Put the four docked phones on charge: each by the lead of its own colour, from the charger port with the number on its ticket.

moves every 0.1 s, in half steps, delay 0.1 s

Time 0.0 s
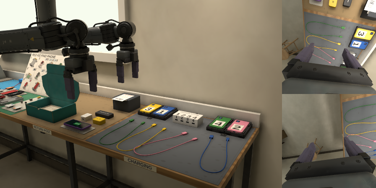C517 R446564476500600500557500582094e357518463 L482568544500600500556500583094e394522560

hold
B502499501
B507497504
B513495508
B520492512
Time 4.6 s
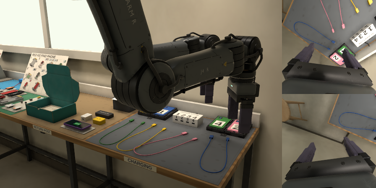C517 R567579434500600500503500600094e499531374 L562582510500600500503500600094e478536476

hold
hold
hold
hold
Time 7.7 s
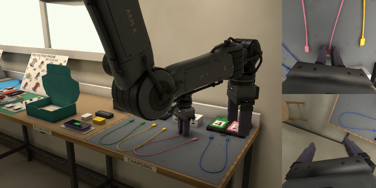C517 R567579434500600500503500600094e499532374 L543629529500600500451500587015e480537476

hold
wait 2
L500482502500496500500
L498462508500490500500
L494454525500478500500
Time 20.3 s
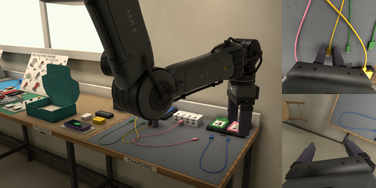C517 R567579434500600500503500600094e499533374 L510629555500600500438500578026e477537479

hold
hold
hold
hold
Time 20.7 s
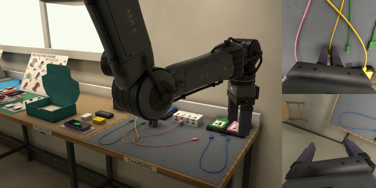C517 R567579434500600500503500600094e499533374 L510629555500600500438500579015e478537479

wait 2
L502482499500498500500
L511462497500496500500
L531450489500490500500
L556448481500482500500
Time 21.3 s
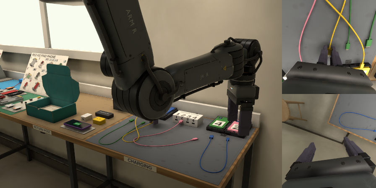C517 R567579434500600500503500600094e499533374 L513622554500600500435500576015e478537476

L575466473500480500500
L584488469500480500500
L588498468500480500500
L588504470498482500500
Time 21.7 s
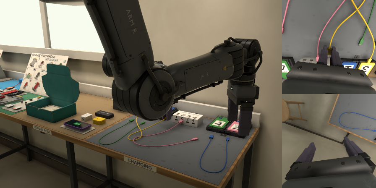C517 R567579434500600500503500600094e499533374 L528618548500600500425500566015e480537475

L582520477498484500500
L568534490500486500500
L546534505500490500500
L526526519
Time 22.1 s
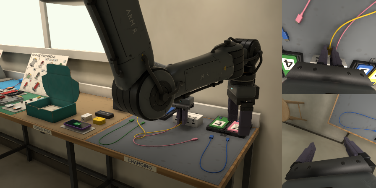C517 R568579434500600500503500600094e499533374 L545623544500600500418500557015e488537480

L512514517
hold
hold
hold
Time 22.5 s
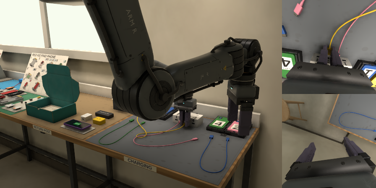C517 R567579434500600500503500600094e499533374 L547626547500600500417500556015e492536484

hold
L504498509
L508496516
L515494524502500499500
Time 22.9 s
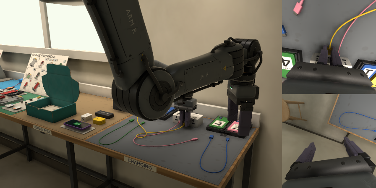C517 R567579434500600500503500600094e499533374 L548625549500600499417500556015e493536485

L520494530505500497500
L523488539510500494500
L526484544512500493500
L524482543
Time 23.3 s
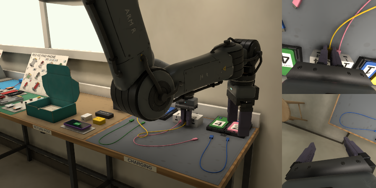C517 R567579432500600500503500600094e499533374 L549626550500600500417500556015e495536488

L523482539510500494500
L512490519505500497500
L500498500500500498500
L497500495500500500500
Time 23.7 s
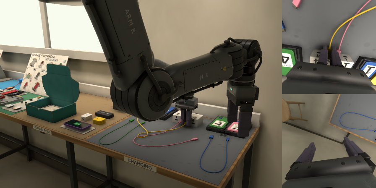C517 R567579433500600500503500600094e499533374 L549626550500600500417500556015e495536488

hold
hold
L497500495500500500510
L497500495500500500506
hold
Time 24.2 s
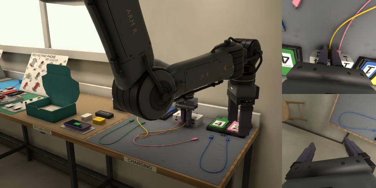C517 R568579434500600500503500600094e499533374 L549626550500600500417500556015e494536487

hold
L498496500
L502478499
L509462490500498500500
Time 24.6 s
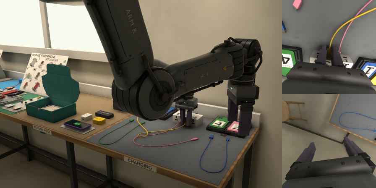C517 R567579434500600500503500600094e499533374 L549625550500600500417500556021e493536486

L528468464500494500500
L547480433500488500511
L559492420500486500500
L561500420500486500500
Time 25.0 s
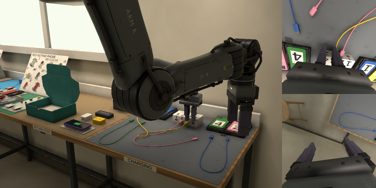C517 R567579434500600500503500600094e499533374 L556618539500600501414500551021e493536481

L559508420498486500500
L556512423498486500500
L546516439500488500500
L533518457500492500500
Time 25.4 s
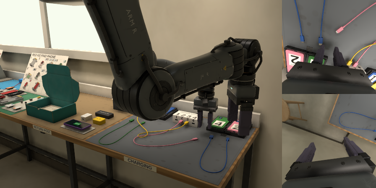C517 R567579434500600500503500600094e499533374 L569620522500600500409500542032e498536477

L515512479500496500500
hold
hold
hold
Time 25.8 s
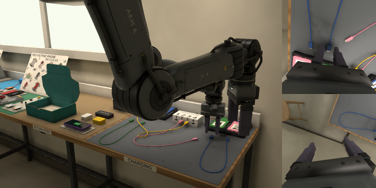C517 R567579434500600500503500600094e499533374 L572622518500600500408500539032e500535476

hold
L500520500500500500494
L500538500500498500500
L502534500
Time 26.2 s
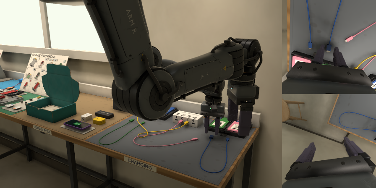C517 R567579434500600500503500600094e499533374 L572625518500600500408500539032e502535476

L502522500
hold
hold
L500502500
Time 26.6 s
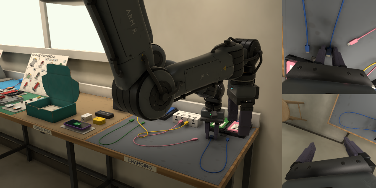C517 R567579434500600500503500600094e499533374 L572629518500600500408500538026e504534477

L500502500500500500474
hold
hold
hold
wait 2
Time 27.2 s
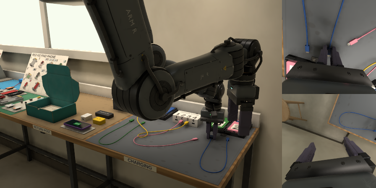C517 R567579434500600500503500600094e499533374 L572629518500600500408500538015e504534477

hold
hold
L497480503
L489458510500502500500
L469448525500506500500
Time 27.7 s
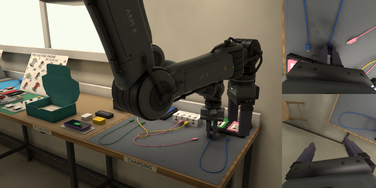C517 R568579434500600500503500600094e499533374 L571625519500600500408500539015e501535476

L448450543500510500500
L431470555500512500500
L424490559500512500500
L421498561500512502500
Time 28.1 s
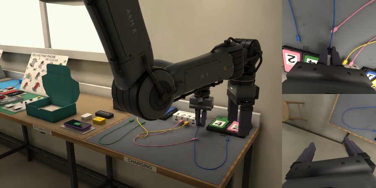C517 R567579434500600500503500600094e499533374 L557618530500600500411500546015e490537477

L421500563500512502500
L421500563500510500500
L421504561500510500500
L432520559500510500500
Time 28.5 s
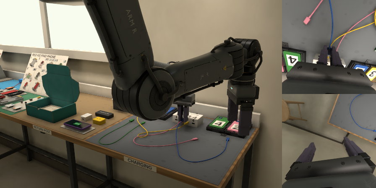C517 R567579434500600500503500600094e499533374 L540618544500600500416500554015e485537477

L446532559502506500500
L480534547
L506528532500502500500
L512516517
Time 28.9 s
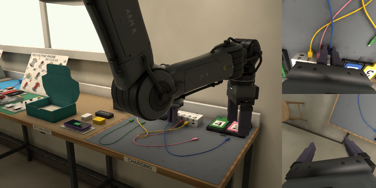C517 R567579434500600500503500600094e499533374 L533625554500600500417500556015e487537482

hold
hold
hold
hold
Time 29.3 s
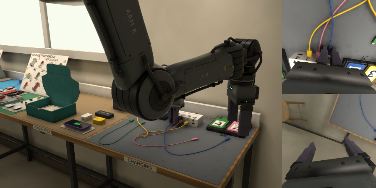C517 R567579434500600500503500600094e499533374 L534626555500600500418500557015e489537485

L506498508
L513496515
L519494523502500499500
L520494530505500497500
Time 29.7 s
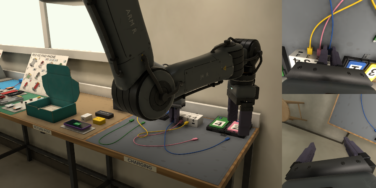C517 R567579434500600500503500600094e499533374 L536626557500600500418500557015e490536487

L524488537509500496500
L528482544510500494500
L527482542510500492500
L523482539
